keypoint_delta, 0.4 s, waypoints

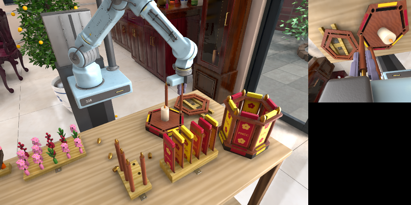R 114 447 738, 0 100 0, -87 0 -50, 13. Camera 615, -2 57 82, 100 4 0

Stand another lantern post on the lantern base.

R501512500487500494509500506
